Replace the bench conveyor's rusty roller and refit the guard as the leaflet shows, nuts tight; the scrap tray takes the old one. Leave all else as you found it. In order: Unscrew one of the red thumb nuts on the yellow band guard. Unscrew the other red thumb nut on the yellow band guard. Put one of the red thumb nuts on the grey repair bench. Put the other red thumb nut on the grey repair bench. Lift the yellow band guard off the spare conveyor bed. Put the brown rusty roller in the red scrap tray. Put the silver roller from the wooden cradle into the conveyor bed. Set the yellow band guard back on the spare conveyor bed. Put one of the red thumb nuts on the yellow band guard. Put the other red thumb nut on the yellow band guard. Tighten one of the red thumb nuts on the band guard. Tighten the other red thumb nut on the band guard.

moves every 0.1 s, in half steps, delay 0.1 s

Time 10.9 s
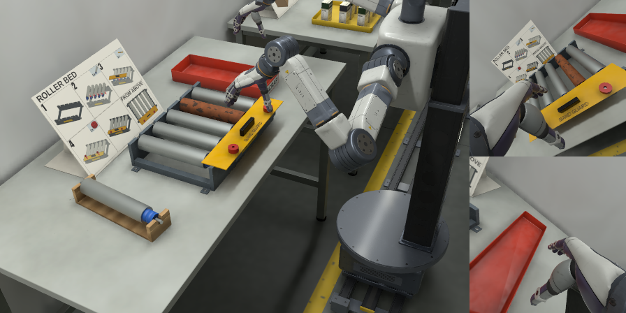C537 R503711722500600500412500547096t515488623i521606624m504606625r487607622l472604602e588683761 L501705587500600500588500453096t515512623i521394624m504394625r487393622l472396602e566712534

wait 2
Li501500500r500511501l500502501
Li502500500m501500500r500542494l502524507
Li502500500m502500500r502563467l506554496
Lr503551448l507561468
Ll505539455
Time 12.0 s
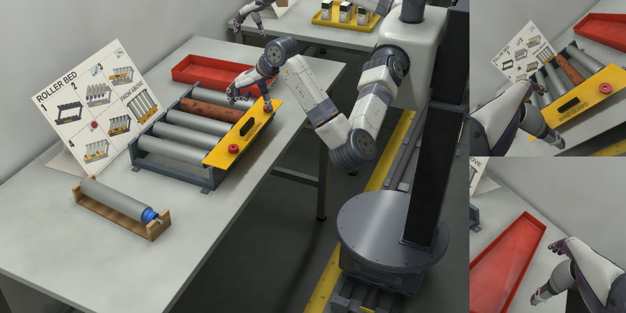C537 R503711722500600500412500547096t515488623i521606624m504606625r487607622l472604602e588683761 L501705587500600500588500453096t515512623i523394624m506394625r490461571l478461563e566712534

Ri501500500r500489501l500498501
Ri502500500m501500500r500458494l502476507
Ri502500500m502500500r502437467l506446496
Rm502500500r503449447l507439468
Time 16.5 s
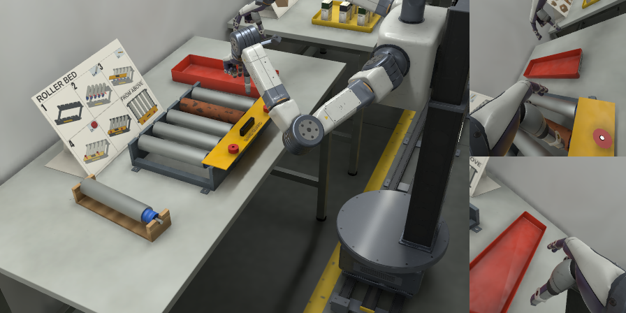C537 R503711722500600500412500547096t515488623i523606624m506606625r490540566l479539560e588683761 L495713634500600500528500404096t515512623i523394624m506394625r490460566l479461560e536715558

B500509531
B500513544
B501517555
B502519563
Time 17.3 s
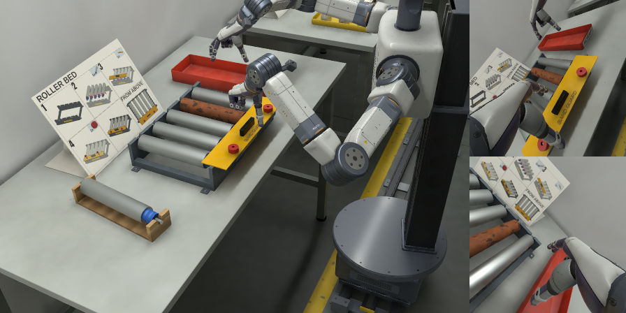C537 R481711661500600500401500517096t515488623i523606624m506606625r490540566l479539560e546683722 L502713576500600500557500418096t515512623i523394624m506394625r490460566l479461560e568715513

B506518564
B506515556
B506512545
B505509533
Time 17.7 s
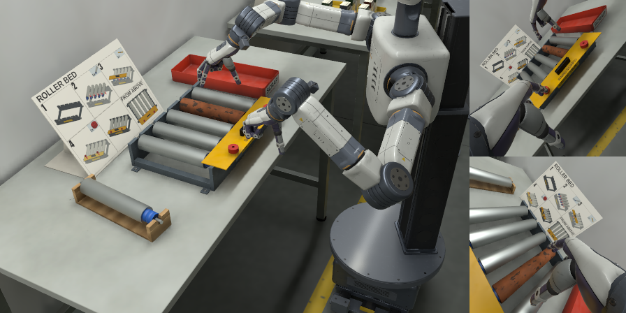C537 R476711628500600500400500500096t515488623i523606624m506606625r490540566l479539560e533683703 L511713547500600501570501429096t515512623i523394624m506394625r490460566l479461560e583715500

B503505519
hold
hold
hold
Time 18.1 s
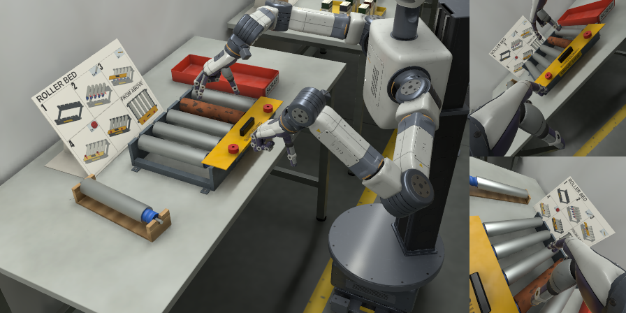C537 R476711615500600500400500493096t515488623i523606624m506606625r490540566l479539560e527683694 L516713536500600500575500434096t515512623i523394624m506394625r490460566l479461560e591715494

hold
hold
hold
hold
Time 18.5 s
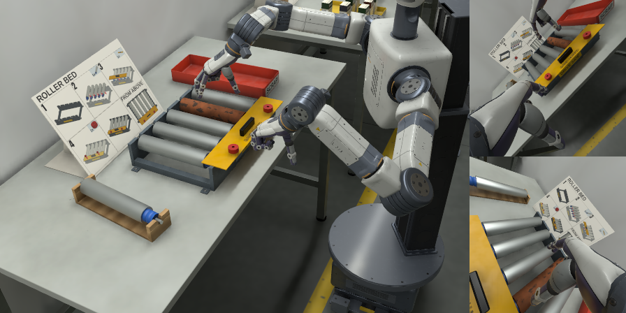C537 R476711615500600500400500493096t515488623i523606624m506606625r490540566l479539560e527683694 L515713537500600500575500434096t515512623i523394624m506394625r490460566l479461560e591715494

R505502501500508500500t500502501i500497501m500498500 L495500507500508500500t500498501i501503501m500502500
R513502502500516500500t500512501i500485501m500488500 L489504513500516500500t500488501i500515501m500512500
R519504501500524500500t500511501 L480506518500524500500t500489501
R523508503500530500500t500513501i501489500m500488500 L476506523500530500500t500487501i500511500m500512500
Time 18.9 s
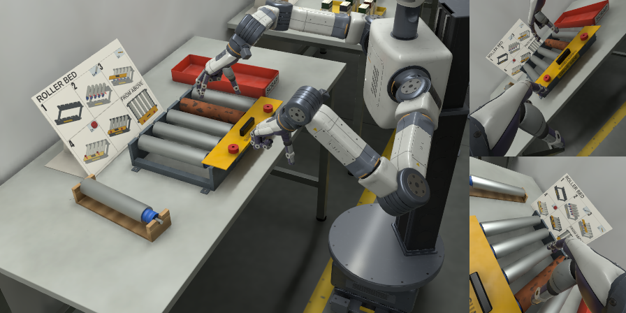C537 R477711616500600500400500499095t515492624i523600626m506603625r490540566l479539560e527683694 L514713538500600500571500429095t515508624i524400626m506398625r490460566l479461560e588715495

R527508503500534500500t500512500i501490500m500488500e503484485 L475506528500536500500t500488500i500510500m500512500
R527508503500536500500t500512500i500489500m500488500e506470483 L473508529500538500500t500488500i500512500m500512500
R527506503502536499500t500511500i500489500m500488500e508464482 L473508529500536500500t500489500i500511500m500512500
R529506502502534499500t500511500i500494500m500488500e508466477 L473508529500536500500t500489500i500505500m500511500
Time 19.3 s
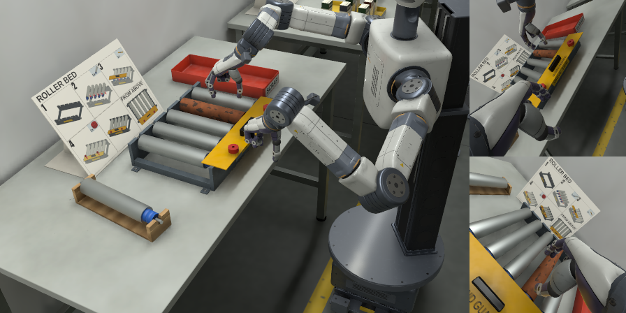C537 R482713616500600499403500524062t515508625i524583626m506586625r490540566l479539560e527679691 L509715544500600500550500414062t515492625i523417626m506414625r490460566l479461560e577718501

R528508505500536500500i500495500m500495500e509466479 L473508529500536500500i500505500m500505500e454492529
R528508505500536500500t500502500i500496500m500496500e510466478 L471508530500538500500t500498500m500504500e460482523
R528506505500536500500t500498500i500499500m500499500e511468475 L471506530500538500500t500502500i500501500m501500500e463474524
R529506502502536499500t500508499i500495499m500494499r500500499l500500499e510470473 L473506529500536500500t500491499i500505499m500506499r500500499l500500499e460476523
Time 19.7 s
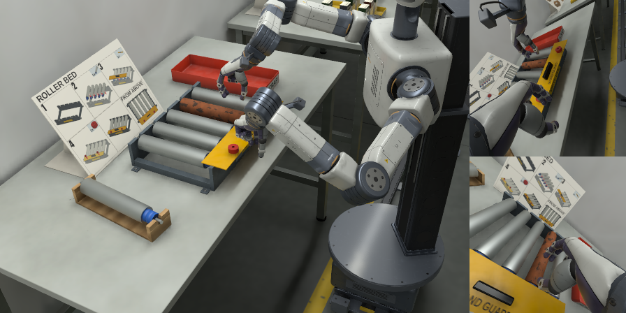C537 R488714617499600500413500548043t515518625i524576626m506576625r490540566l479539560e529672686 L503717550500600500525500403043t515482625i523424626m506424625r490460566l479461560e568716507

R529508502502536499500t500503500i500499500m500499500r501500500e512470472 L472506528500536500500t500497500i500501500m500501500e462474526
R527508503499536498500t500510498i499494499m500495499r500500499e513472474 L472508528501536502500t501489498i500506499m500506499r500500498e461474529
R528506505499536498500t500498500i500502500m500502500r500500501e514474476 L473508529501536502500t500503500i500499500m500499500r500500501e463474533
R528506505500536500500i500502500l500500501e513474474 L473508529498538501500r500500501l500500501e461470536
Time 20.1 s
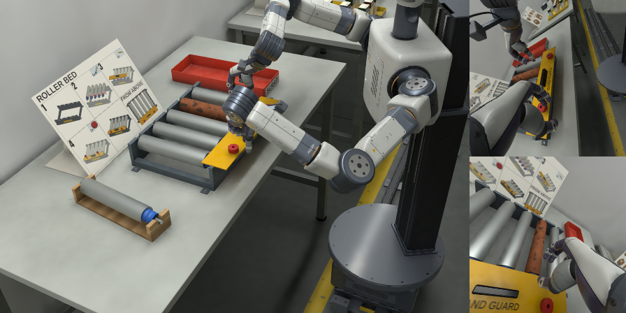C537 R495716618500600500429500570036t515522624i524572625m506573625r490540566l479539559e532665681 L497718556500600500498500400035t515477624i523427625m506427625r490460565l479461559e559711512

R527506503500536500500e514474473 L473506529498538501500e460468539
R527508503502536499500e514476473 L473508529500536500500e462468543
R528508505502536499500e514480476 L474508527500534500500e463468544
R529508502500536500500 L476506526500534500500e466466545
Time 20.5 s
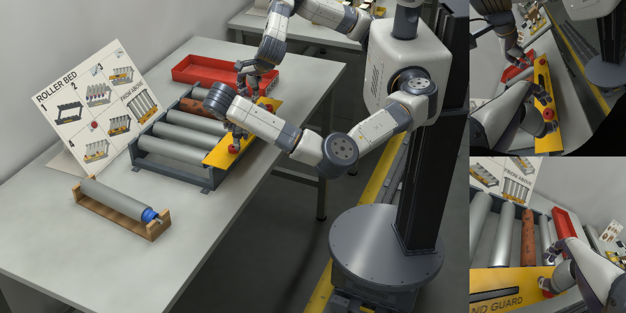C537 R501717619500600500450500587039t515520624i524574625m506574625r490540567l478539560e535660676 L491720563500600500471500404039t515481624i523426625m506426625r490460566l479461560e551704521

R527508503499536498500r500500499 L481504523500526500500e474476538
R528506505499536498500 L487502517500518500500e483482531
R527508503500536500500 L492502507498510501500e490488515
R529508502500536500500
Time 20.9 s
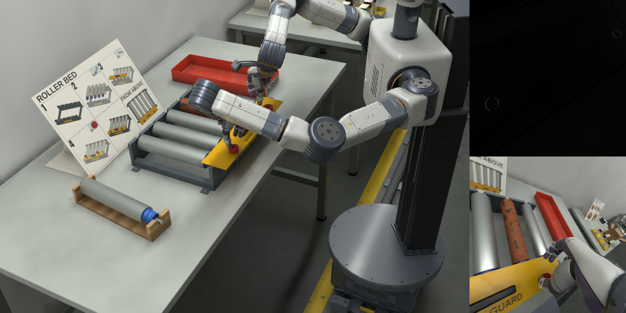C537 R507719620500600500476500597040t515520624i524574625m506574625r490540566l478539560e536660672 L487721567500600500452500412039t515481624i523426625m506426625r490460566l479461560e545698529

R529506502500534500500e506494490
R525506504502532499500e508494491
R518504503501526497500e506496494
R513504502499518498500
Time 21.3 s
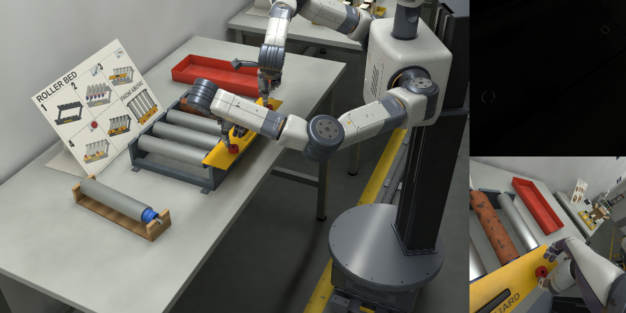C537 R513721620500600501504499600040t515520624i524574625m506574625r490540566l478539560e537659670 L487721567500600500451500413039t515481624i523426625m506426625r490460566l479461560e544698530

R507502500
R503500501500502500500
hold
hold
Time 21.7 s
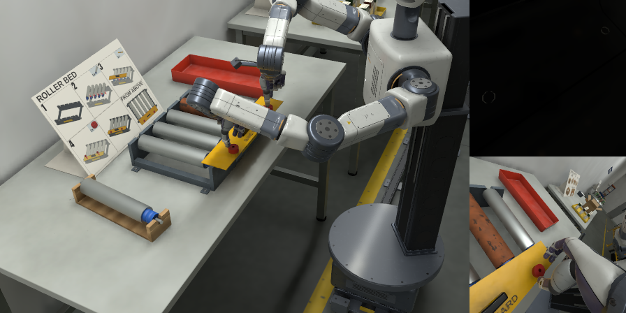C537 R514721620500600500509500600040t515520624i524574625m506574625r490540566l478539560e537659670 L487721567500600500451500413039t515481624i523426625m506426625r490460566l479461560e544698530

R500518500e491516501 L500518500e505500493
R499534498t500505500i500494500m500495500e483532503 L499534498t500495500i500505500m500505500e507502489
R499540498i500490500m500490500e481536504 L497540499i500509500m500509500e506508490
R497534499500494500500i500495500m500494500e484530505 L497536499502492499500t500495500i500504500m500504500
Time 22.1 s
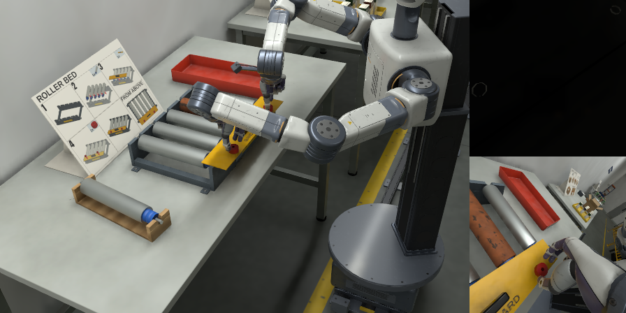C537 R514726620500600500509500600035t515522624i524571625m506572625r490540566l478539560e535662670 L486725567500600499451499413035t515479624i523429625m506429625r490460566l479461560e545698529

R500520500500456500500t500504500i500495500m500496500e490516515 L500522500502454499500t500496500i500504500m500504500
R501508497498414501500m500501500e511470524 L501508497500414500500t500496500i500499500m500503500
R502500496500394500500t500509498i499495499m500496499l500500499e534424527 L503498498501396502500t501492498i500504499m500503499r500500499l500500499
R503496501500390500500t502528490i498487495m500486494r500500498l501500498e533428541 L502496499501390502500t503473491i498515496m500512495r500500497l500500498
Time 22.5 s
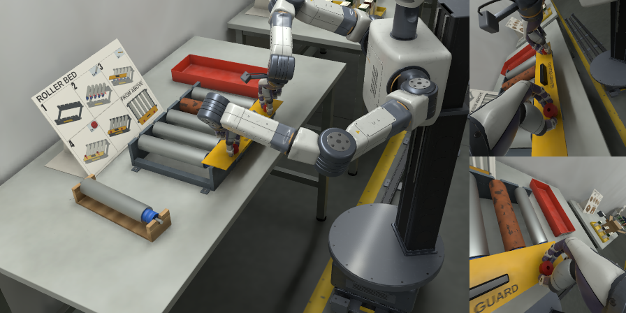C537 R514730620500600500458500591026t516526624i524566626m506568625r490540566l478539560e536658675 L486730567500600499501499400026t514474624i524432625m506433625r490460566l479461560e555703516

R501498502500394500500t505543479i497477491m499476489r500500497l501500497 L500498500501390502500t506458479i497524491m499521489l501500497
R499498503500394500500t504543478i497476490m499476488r500500497e499498582 L501498502501392502500t508454475i497526489m499524487r500500497
R499496503500400500500t503544478m499476489r500500497l501500497 L502496503501398502500i496527489m499524488r500500497l501499497
R499496503500404500500t501540480i496479492m500479490r500500497 L502496503501402502500t508457477i495525490m498523489r500500497
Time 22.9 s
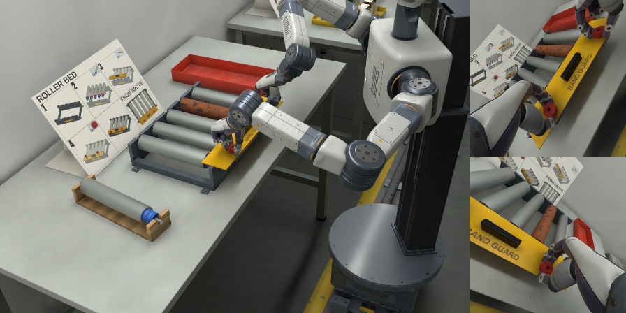C537 R514730620500600500410500543021t519528624i524563625m505565624r490540563l479539557e537655685 L486730567500600499564499424021t512471623i526435625m509435624r490460563l479461557e565702506

R500498504498404501500t499534485i497483494m502483493r500500497l501501498 L500496504501402502500t510462482i495521493m498519492r500500497l500500498
R499498505498402501500t495526490i498487496m505487495r500500497l500500498 L498496504500402500500t508468486i499519494m504512495r500500497l500500498
R498498504497402499500t492518494i499490497m503490496l500500498 L499496505500402500500t506475491i498515496m502509497l500500498e467500523
R498498504499404498500t491513496i499493498m501493497r500501497l500500498e512540588 L499498505498404501500t505482495i498511497m501506498r500499497l500499498
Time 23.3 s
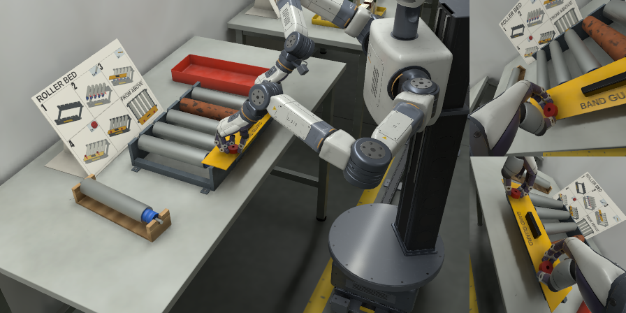C537 R515729620500600501407500463022t519528624i524564625m505565625r490540559l479539554e538662711 L487729566500600500600500495022t514472624i524434625m505437625r491460559l479460554e566699505

R496498505499408498500t495508498i499496499m501495498r500500498 L497498506498406501500t503489497i499507498m500504498r500500498
R494498506497412499500t501503499i500499499m500497499r500500501l500500501 L497498506498410501500t501496499i500502499m500501499r500500501l500500501
R494500506497416499500t504500500i500502500m499500500 L497498506500414500500t500500499i500498500m500499500
R493498504497450499500t503498500i500504500m499502500 L496498505499448498500t501502500i500496500m500497500e469472534
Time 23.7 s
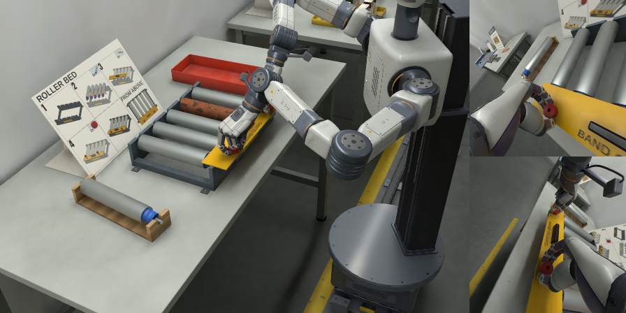C537 R515729620500600501443501418024t519527624i525564625m506567626r491540558l479539553e539668721 L487729567499600501586500551024t512474624i524434625m505436625r491460558l479460553e558698512

R494498501497514499500t500495500i499505500m500504500r500500501e503486498 L498498504497512499500t502504500i500494500m500495500r500500501
R498500501499562498500t496493500i499507500m501507500r500500502l500500502e502466480 L500498500499560498500t503505500i500495500m501493500r500500502l500501502
R501500497502584499500t495495500i499507500m501504500 L502500496499582498500t502504500i499498500m501493500l501502503e546522452
R499500498500592500500t496499500i500503500r500500502 L501500497500592500500t501501500m501497500r500500502
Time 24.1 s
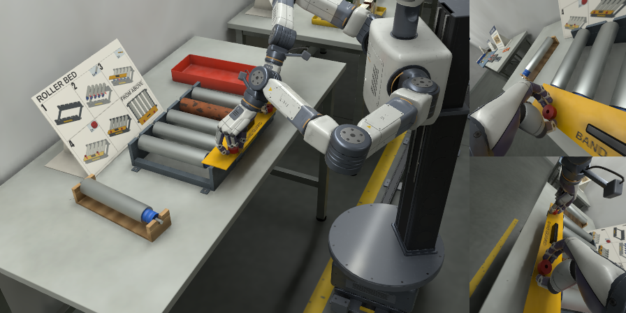C537 R515729620500600500426500433038t518520624i524573625m506573626r491540561l479539555e539666719 L486729568500600500595500531037t515480624i524428625m506428625r491460561l479461556e561697510

R497500499500596500500i500499500r500500502l500500502 L499500498500596500500r500500502l500500502
R497502499500600500500i500498500 L500500500500598500500
R499500498500604500500r500500502 L500500500502602499500r499500502l500500501
R499500498502602499500r500500502l501500502 L499500498503600501500r499500502l500500502
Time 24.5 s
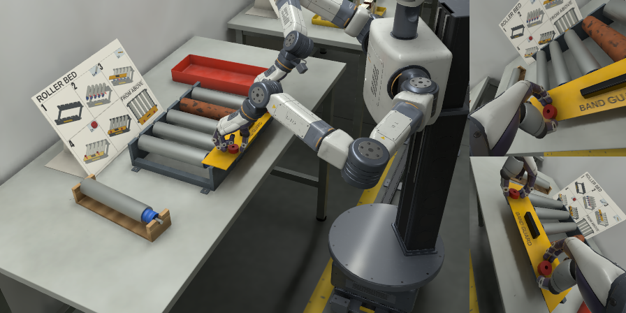C537 R514729620500600499400500499037t516521624i524572625m506573626r491540563l478539557e537658702 L486729568501600499592499460037t515479624i523428625m506427625r490460563l479462558e568701504

R500500500502602499500e497482400 L499500498503600501500
R500500500502602499500r499500502 L499500498502602499500r500500502e470510524
R500500500502604499500l500500501 L500500500500604500500l500499501
R500502500502608499500e501512421 L498500501501606502500
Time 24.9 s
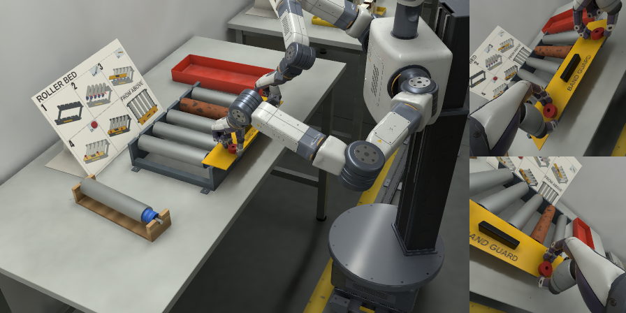C537 R514729620500600499426500568037t516521624i524572625m506573626r490540565l479539559e536656682 L486729567500600500539500408037t515479624i523428625m506428625r490460565l478461559e562703509

R502504499502610499500t499504500i500496500m500494499 L498502501500610500500t500496500i500504500m500504500e432494567
R500498500500610500500e479558456 L498498501500612500500
R501498502500600500500t500504500i500496500m500494500 L499496503500602500500i500504500m500504500
R499504503501528497500t500504500i500496500m501500500 L499500503499528498500t500497500i500499500m500504500e478490526
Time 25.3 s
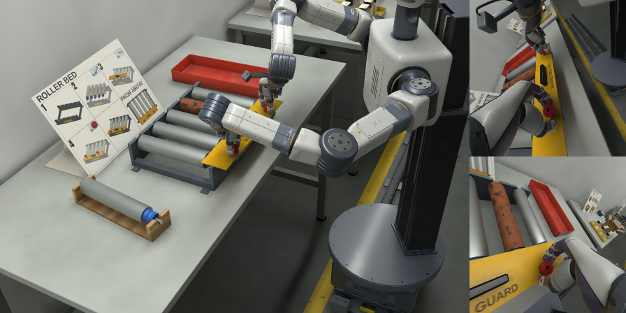C537 R514729620499600500497500600029t515524624i524568625m506568625r490540566l479539559e533665672 L486729567499600501462501407029t515476624i523431625m506431625r490460566l478461560e548701524

R500502500500444500500t500499500i500496500m500501500e513468511 L500500500497444499500t500500501i500499500m500504500
R505498497500400500500t502518495i499493498m500492497r500500499l500500499e526440529 L506498494497400499500t500493499i500504499m500502499l501500499
R504496500500390500500t504536486i498485495m499482493r500500497l500500497 L505496497500388500500t503474491i499515496m500510495r500500498l501500498
R501498502500390500500t506548474i497476490m499475488l501500497 L500498500500388500500t506456479i497524492m499521490r500500497l501500497
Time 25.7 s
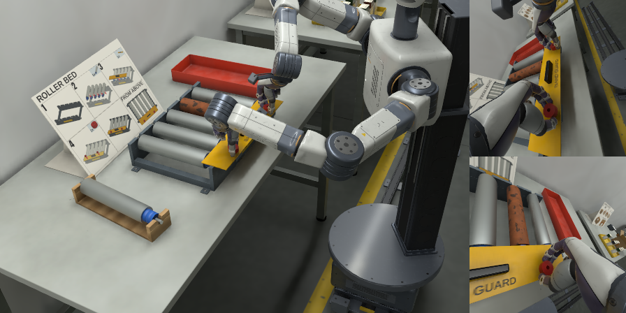C537 R514729620500600500443500582023t517528624i524566625m506567625r490540565l478539558e536657677 L486729567500600500518500402025t514473624i524433625m506433625r490460565l479461559e558702512

R499498503500394500500t504546475r500500497e506486578 L499498503501392502500t508453474i496526490m499525487r500500497e563484445
R499498503500400500500m497475488r500500497l501501497 L499496503499398503500m499524488r500500497l501500497
R498498501500400500500t503543478i494482492m493477489 L499498503501400502500t507454475m501521490r500500497
R498498504498402501500t503536484i495486495m494480492r500500497 L498498504501402502500t505459480i500525491m505515494l500500498
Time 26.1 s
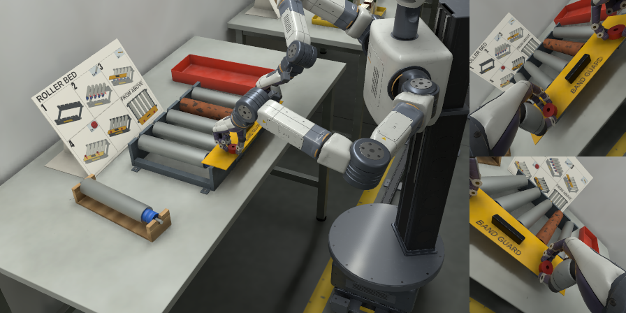C537 R515729620500600501402500519021t517528624i525562624m506566625r490540561l479540555e537656695 L487729567500600500582499443020t517471624i520433625m501440623r490460561l479461556e569699504

R499498505498402501500t501528490i496489497m499484494r500501497l500500498e507526600 L498498504500402500500t502464484i501522493m505511496r500500497l500500498e489496509
R497498506498400501500t497520494i499493498m504490496l500500498 L499498505498400501500t500470488i499518495m502509496l500500498
R496500505499402498500t495512497i499496499m502493497r500501497l500501498 L500498507498402501500t500477492i497513496m500507497r500499497l500499498
R496500505499404498500t496508498i500498499m501495498e514532573 L499500505500404500500t502486496i498508498m500505498
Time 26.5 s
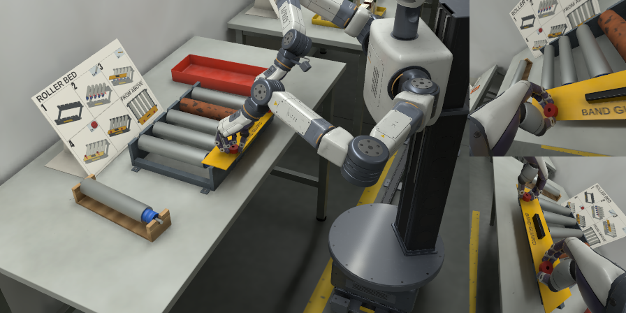C537 R515729620500600501410500457022t519528624i524564625m506566625r490540558l479540553e538661710 L487729567500600500600500502022t513472624i525434625m506436625r490460559l479461553e567698505

R496500505497412499500t499503499i500499499m499498499r500500501l500500501 L498500504499412498500t503495499i500503499m500503499r500500501l500500501
R496498505498418501500t501500500i500501500m499500500 L497498502497418499500t503501500i501498500m500501500
R495498503497442499500t501498500i499502500m499502500 L497500502497440499500t503502500i500496500m500499500
R494500501497502499500t499496500i499504500m499504500e499510505 L498500501499500498500t503503500i500494500m500496500
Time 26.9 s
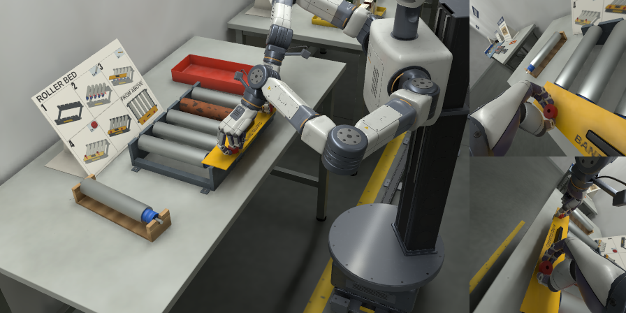C537 R515729620500600501455501411026t521526624i524567625m505567626r490541559l478540553e539670723 L486729567499600500578501563027t512476624i526433625m506434625r490460559l478460554e555696516

R497500499498554501500t496493500i499507501m500508500r500500502l501499502 L500500500499554498500t503506500i499494500m500492500r500500502l500500502
R502500496500580500500t495495500i500507500m501504500l501499504 L502500496499580498500i499497500m501492500r500500504l501501503
R501498497500592500500t496498500i500503500r500501504 L503500498500590500500t501502500m501496500e553508451
R497500499500596500500t498501500m501499500r500500504l500500504 L502502499500594500500t500499500i499500500m501500500r500499503l501501502
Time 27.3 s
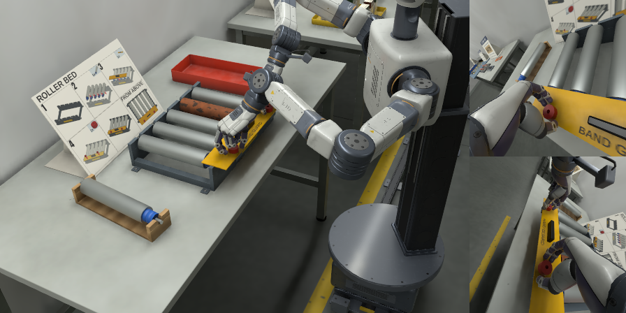C537 R514729620500600500417500445039t516520624i524574625m505573626r490541561l479539557e539663716 L486729567500600500599500517039t515481624i525428625m506426625r490460563l479461557e563698508

R498500501500598500500i500498500r500501503l500500502 L500502500500598500500m500502500r500500502l500500502
R500500500500598500500r500500502l500500502 L499500498500600500500r500500502
R500500500502602499500r500500502e495468396 L499500498502602499500t500499500r500500502
R499500498502602499500 L499500498502600499500l500500501
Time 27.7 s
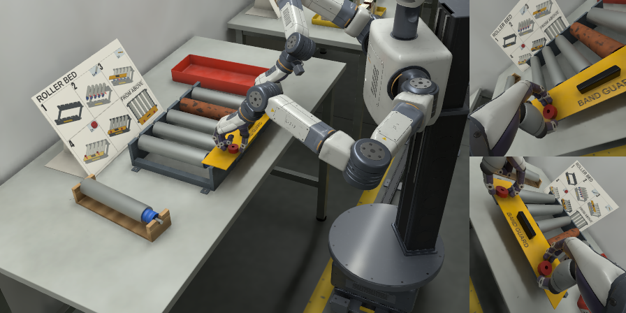C537 R514729620500600499400500505036t515521624i524572625m506572626r490541564l479539559e538657703 L486729567500600499589499455037t515479624i524428625m507428625r491460565l479461558e568700504

R499500498503602501500r500499501 L499500498503602501500
R500502500502604499500 L499500498502604499500
R502502499501606497500 L498502501500604500500
R502502499501608497500t500502500i500498500m500497500 L499500503500608500500t500499500i500502500m500502500e431492565
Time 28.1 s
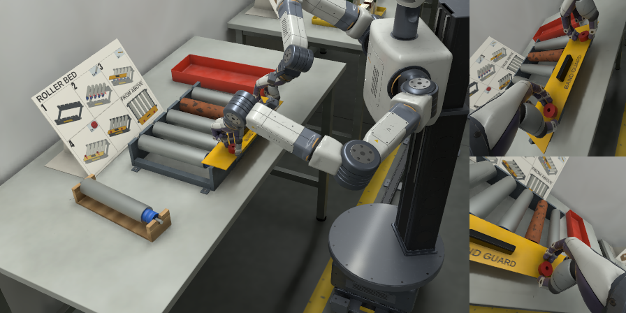C537 R514729620500600499438500579036t515521624i524572625m506572626r490540566l479539559e537656679 L486729567500600500525500403036t515479624i524428625m506428625r491460566l479461559e560704511

R502500499502610499500t500505500i500496500m500495500e475558452 L499500503500612500500t500496500i500504500m500505500
R500500500502606499500i500496500m500495500 L500498500500608500500i500504500
R499502503500544500500t500505500i500496500m500495500e483534491 L498500501499544498500t500496500i500504500m500505500
R500502500500458500500t500504500i500496500m500500499e504490514 L500502500497458499500t500497500i500505500m500504500
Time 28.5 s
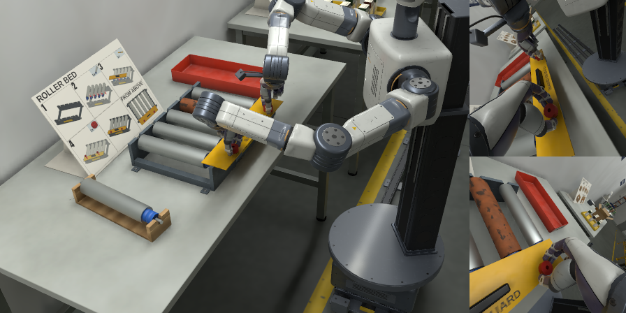C537 R514729620500600500497500600028t515524625i524568625m506568626r490540566l479539559e533665672 L486729568500600501462501407028t515476624i524432625m506433625r491460566l479461559e548701525

R503498498500406500500t501514496i499495498m500494497l500500499e525442527 L504498495498406501500t500493499i499503499m500503499
R504496500500390500500t503533487i498486495m500485493r500500497l500500498e527438542 L505498497500392500500t503474491i498512496m499511495r500500498l500499498
R502498503500390500500t504546476i497479491m499476489l501500497 L503498501500390500500t506457480i497522492m499520490r500500497l501500497
R500498504500392500500t503544475i497477491m499476488r500500497 L499498503500392500500t507455476i497525490m499524488l501499497
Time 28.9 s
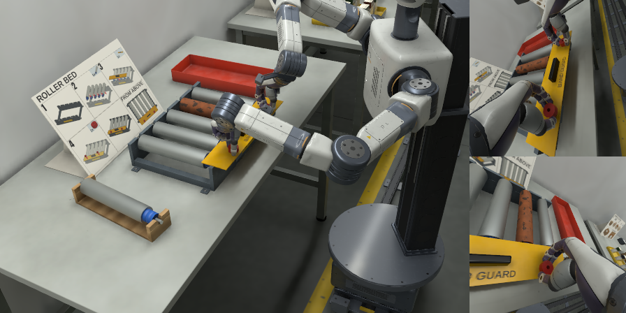C537 R514729620500600500438500578022t519529624i523565624m506567625r490540564l479539558e536657677 L486729567500600500525500403023t514472623i524433625m506434625r491460565l479461558e558702513

R500498504500396500500t501545475m500476488r500500497l501501497 L499498503501396502500t508454475i496527489m499525487r500500497l501499497
R500496504500402500500t498542478i498480492m501479490r500500497e505502589 L501498502501402502500t508456476i495525490m497524488r500500497
R499496503500402500500t495536483i498483494m500482492r500500497l500500498 L502498503500402500500t509462482i494519493m496520491l500500498
R499498503500402500500t494531487i498487496m497484494r500500497l500500498 L499498503500402500500t508469488i495516495m500516494r499500497l500500498
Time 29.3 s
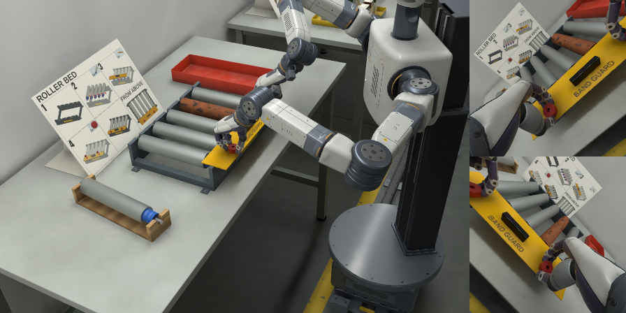C537 R515729620501600500401500515020t521529624i524564624m507566625r490540561l479540555e537656694 L487729567500600500584500446021t512471623i526435625m506435625r491460561l479460555e568700504

R498498504498398501500t492523492i498491498m500488496l500500498 L498498504500400500500t508477492i497512496m500512495l500500498e473502518
R498498504498400501500t492517494i499495499m500491497r500501498l500501498e510540593 L498498504500400500500t505484496i498509498m501508498r500499497l500499498
R496498505498402501500t493511497i499497500m501494498e516528579 L498500504500402500500t503490497i499506498m500505498
R494500506497410499500t498505499i500499500m500497499 L498500504498410501500t501495499i499503499m500502499r500500499
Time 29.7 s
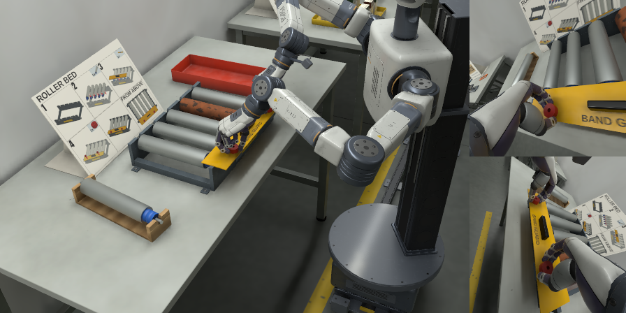C537 R515729620500600501417501445023t517528624i524564625m506567626r491540558l479540552e538663713 L487729567500600501599500517024t515473624i524434625m506435625r490459558l479459552e565699507

R494498506497418499500t503501500i500501500m499500500r500499501l500499501 L498500504497418499500t500499500i500499500m500499500r500501502l500501501
R493498504497426499500t502499500i500502500m499502500e501530525 L498500504499426498500t500501500i500497500m500497500e451488551
R494500501498452501500t501497499i500504499m499504499e492544518 L497500502499452498500t501503499i500495500m500495500
Rt497493500i500507500m500507500r500500503l500500502 L500500500t502506500i500493500m500493500r500500502l500500502
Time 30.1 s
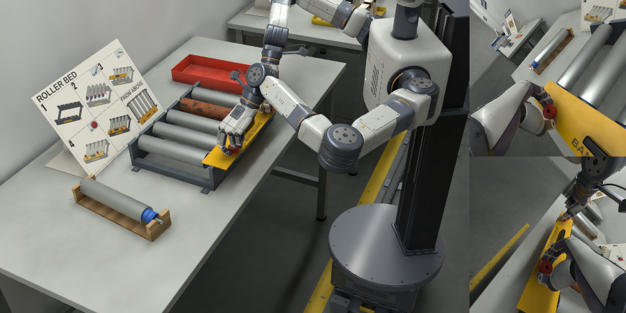C537 R514729620500600500460500409027t521525625i524567625m506568626r491540558l478540553e539669723 L486729567499600501574501567029t514476624i524432625m506433625r490460559l478460553e554697516

Rt495494500i499508500m500504500r500500503 Li500497500r500499503l501502503
Rt496497500i499503500m501501500l500500504 L502500499499500498500t501502500m500498500r500500504
R500498500499506498500t497500500i500499500r500500502 L500500500499504498500t500499500r500499503l501501503
R499500503499534498500r500500502l500500503 L500500500499532498500r500500502
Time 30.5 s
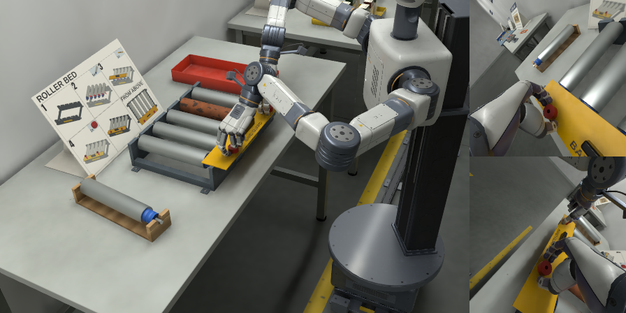C537 R514729620500600500462500407038t516520624i523574625m506573625r491539561l478540556e538674724 L486729567499600500572500569038t515480624i524428625m506427625r491460563l479462556e553696518

R501500502500564500500t499501500 L502502499500564500500r500500502
R503500498501580502500r500500502l500500502e500458468 L502500496500582500500r500500502l500500501e552504447
R502498496501588502500 L502498496502590499500l500500501
R499500498500594500500r499501503l501499501 L501500497502594499500
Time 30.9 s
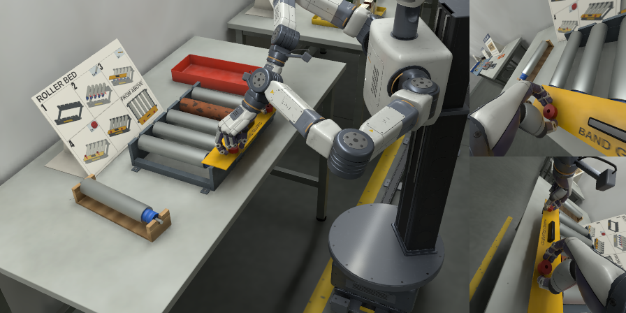C537 R514729620500600500424500435036t515521624i524572625m506572625r491539564l478540559e539667720 L486729567500600499596500529037t515479624i524428625m506427625r491460565l479462558e559697511

R497502499500598500500 L500502500501598502500l500499501
R499500498500600500500 L499500498501600502500
R502500499503600501500e495466396 L501500497503602501500
R502500499503600501500 L499500498503600501500
